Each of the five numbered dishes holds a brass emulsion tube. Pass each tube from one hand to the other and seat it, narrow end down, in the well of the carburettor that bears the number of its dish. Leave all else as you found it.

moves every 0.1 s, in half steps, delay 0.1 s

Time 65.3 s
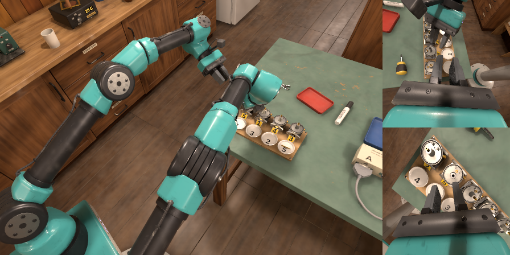C554 R541690411487590542595500531028 L518668425557549434424501435018

R563508424503466503500 L568500420
R563508424505464503500 L566500421
R563508424505464503500 L552500437
R561508424505466503500 L534500458
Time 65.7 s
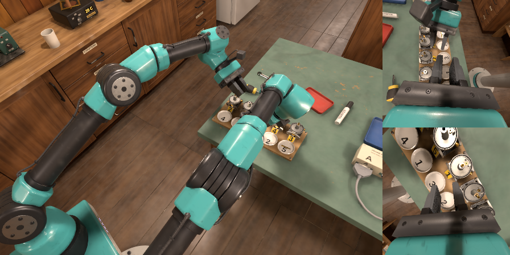C554 R555691394475589539583500555028 L533668408557550434424500435018

R563512424503466503500 L519500478
R557516431503468503500
R541524450502476501500
R525524469502486499500
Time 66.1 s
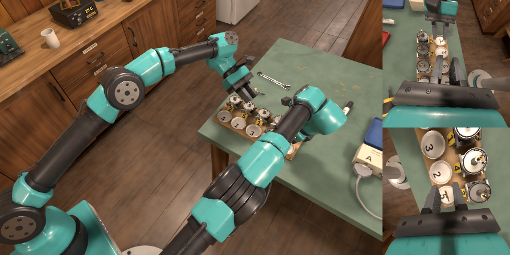C554 R568694378464587533567499574028 L538668402557550434424500435018

R511518485500494500500
hold
hold
hold
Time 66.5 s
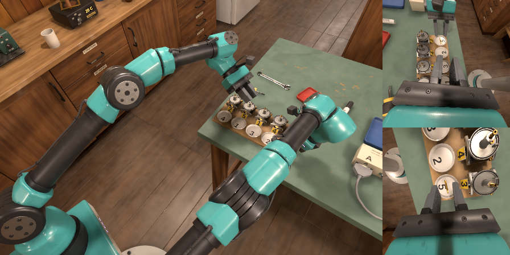C554 R572697373462587531562499579028 L538668402557549434424500435018

R497506503500500500487
R493514504
R493518504
R492516502
R493516504
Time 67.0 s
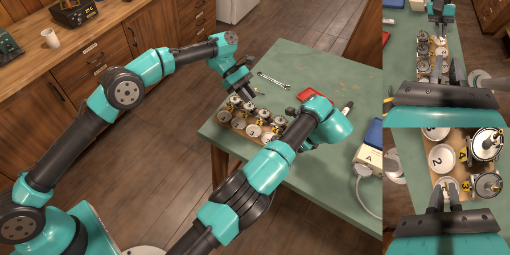C554 R571700374462587531562499579015 L538668402557549434424500435018

R493516504498500499500
R493516504
R495512503500500500500
hold
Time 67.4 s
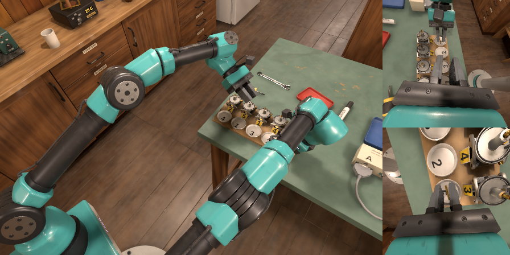C554 R569703375462588530562499579015 L538668402557549434424500435018

R499504502
R500500500500500500485
R500500500
hold
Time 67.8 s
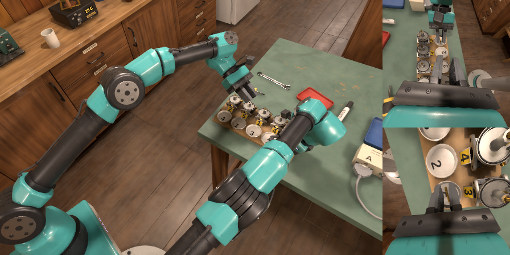C554 R569704375462587531562499579013 L538668402557549434424500435018

hold
hold
hold
R499478502
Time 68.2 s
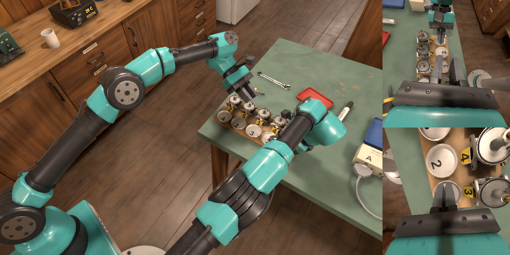C554 R569704375462587531562499579004 L538668402557549434424500435018

R495456505503502503500
R485440514513504511500
R475440521520506522500
R468442527525508524500
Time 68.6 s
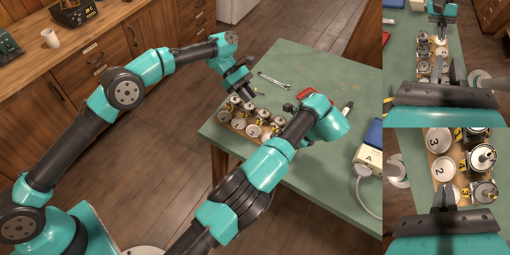C554 R566695377458583537563498577004 L538668402557549434424500435018

R466450528526510526500
R468450527526510528500
R468452527526508528500
R468452527528510528500
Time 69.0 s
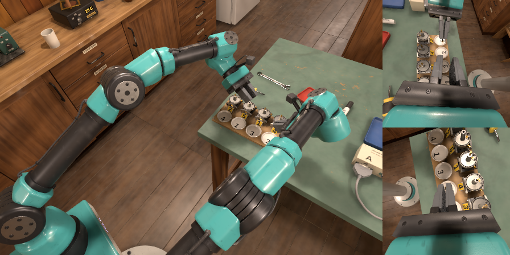C554 R559684383446565554569497572004 L538668402557549434424500435018

R470452527528510528500
R470452527528510528500 L506502492
R470454527526508526500 L513502486
R473456524523508525500 L516504483
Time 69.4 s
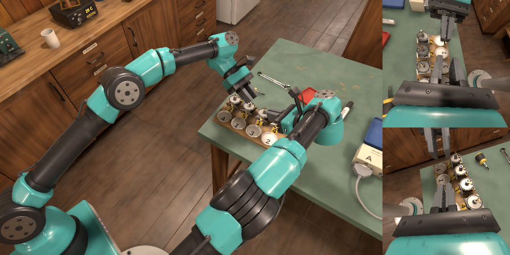C554 R552673389440541568574497567004 L539668401557549434424500435018

R478462520520508522500 L514504484
R488478509513504511500
L503500497
R500500500501500502500
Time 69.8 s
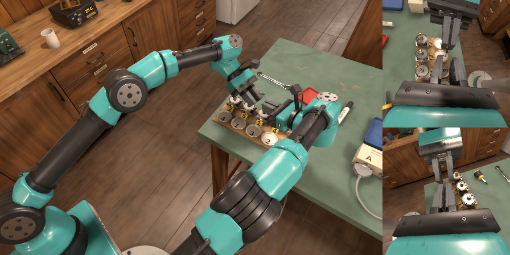C554 R548667392438525575577498564004 L541669399557549434424500435018

hold
hold
L508506490499500498496
L514510482501498498500
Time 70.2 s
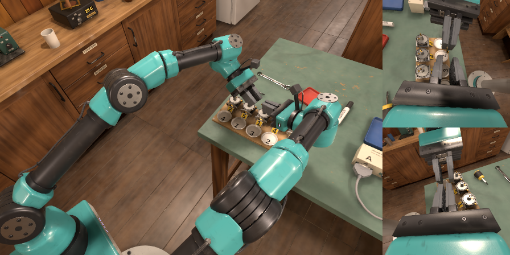C554 R548667392438525575577499564004 L542669399557549434424501434018

L516510481
L512506489
hold
hold
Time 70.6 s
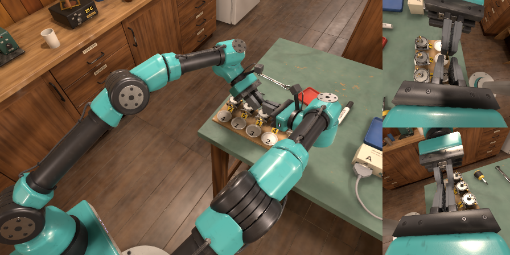C554 R548667392438525575577499564004 L545671395558549435425502434014

L500500500500500500486
hold
hold
hold
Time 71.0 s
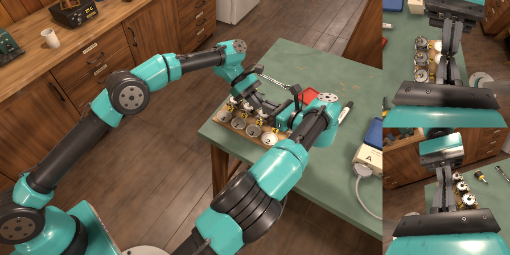C554 R548667392438525574577499564004 L545671395558549435425502434004

hold
hold
R500500500500500500514
hold
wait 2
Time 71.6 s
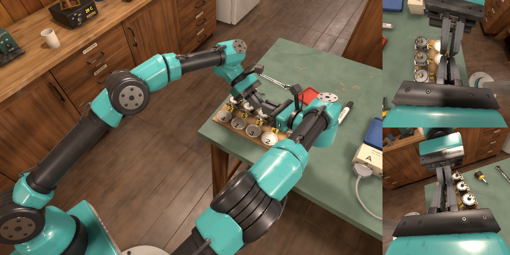C554 R548667392438525574577499564013 L545671395558549435425502434004

hold
hold
R504498493499500498500 L494496508
R515494479 L485490521503496503500
R519492470493504496500 L481494532507490511500
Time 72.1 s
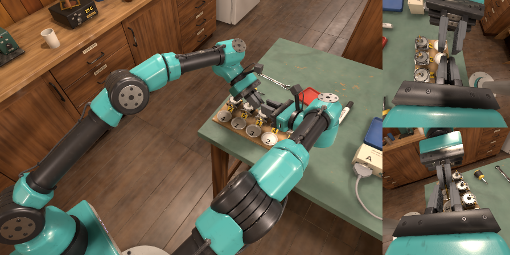C554 R549667391438526574577499564018 L544671396558550435425501434004

R516496465480508489500 L486506535511484518500
R507500465473508484540 L490516534514480523500
R502504468473510482540 L494518531515478525500
R499506473473510482540 L493520529515476525500
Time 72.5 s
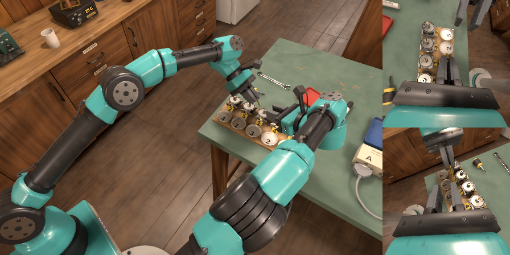C554 R552666384445541573580501560026 L541672404558562447434497425004

R497504474471510483540 L493522529517476525500
R499504473471510483540 L495520528517478525500
R500504475471510483540 L495518528517478525500
R499506473471510483537 L493518529517478526500
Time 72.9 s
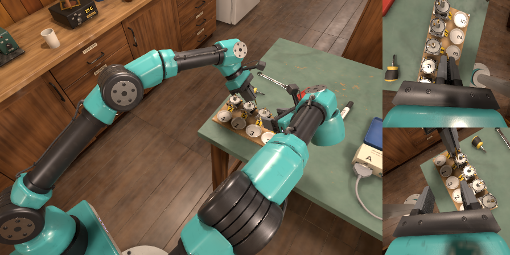C554 R552667378457562566585502553062 L539677410552578465449495414004

R499506473471510483500 L492520531515478527500
R499504471471510483500 L493520529515478525500
R499504471471510483500 L493520529517478525500
R499502473471510483500 L493518527517478525500
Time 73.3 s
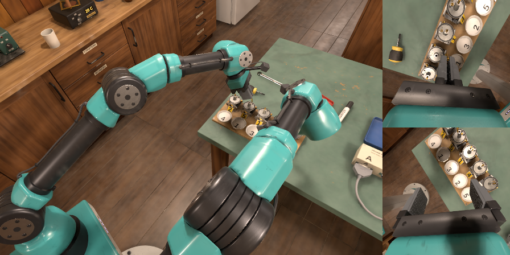C554 R552668372471579554589502545094 L537681416541589481465497407004

R500502475473508484500 L493516527514480523500
R499502482482506488500 L494512518510484516500
R500502492492504494500 L498506509
hold
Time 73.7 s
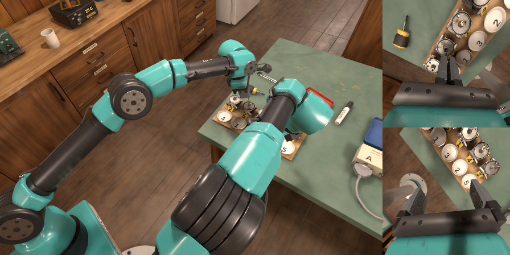C554 R552669367482589542592500540094 L536683421529595494478501403004

R500500500
hold
L504504499501500502500
L508512500499500502500
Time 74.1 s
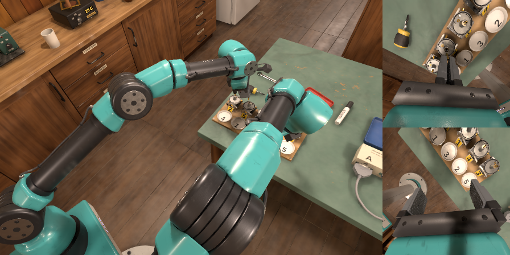C554 R552669367482589542592500540094 L536684421529595494478501403004

L510518497
L506516500
L502512499
L500512500
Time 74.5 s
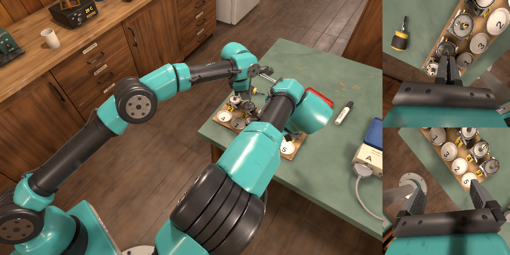C554 R552669367482589542592500540094 L538687421528596494478500403004

L500508500
hold
hold
hold
L498508501
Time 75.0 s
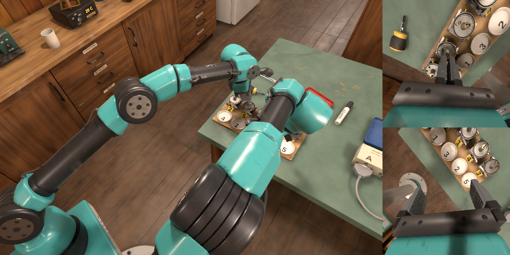C554 R552669367482589542592500540094 L538688421528596494478500403004

L498514501
L500518500
L500520500
L500520500
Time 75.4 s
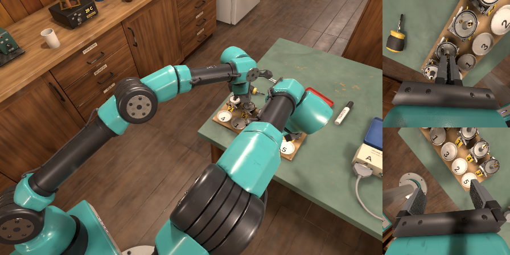C554 R552669367482589542592500540094 L538691421528596494478500403004

L500516500
hold
hold
L500504500501500502512
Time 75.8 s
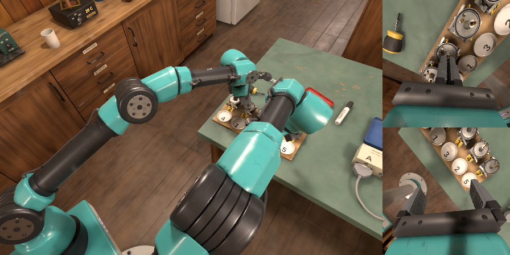C554 R552669367482589542592500540094 L538693421529596494478500403004

hold
hold
hold
L498490501
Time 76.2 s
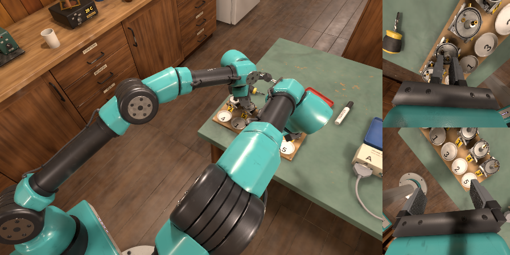C554 R552669367482589542592500540094 L537694421528596494478500403016

L492474502
L479454499499500498540
L463438491498502494540
L448432483497502490540
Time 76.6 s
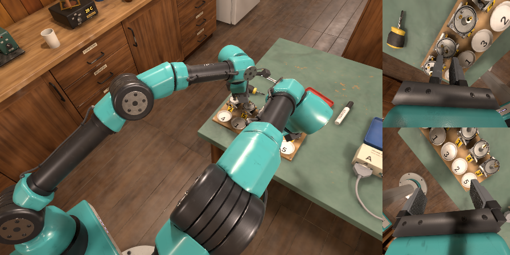C554 R552669367482589542592500540094 L534687421529596494477500403022

L435442472495502489540
L429448465495502487540
L426450463496502485540
L436458469496502486540
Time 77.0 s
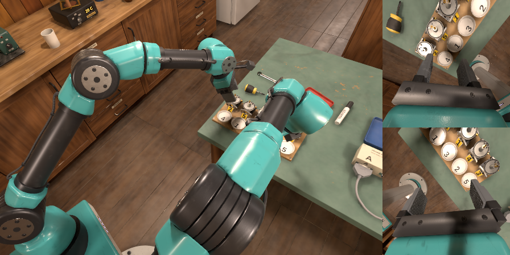C554 R552669367482589542592500540094 L520675415538592491476500403058

L453468477497500490500
L474482486497500495500
L488490495
hold
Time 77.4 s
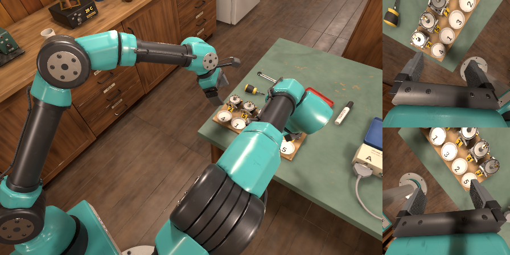C554 R552669367482589542592500540094 L511669410544589489476500403093

L500500500
hold
hold
hold
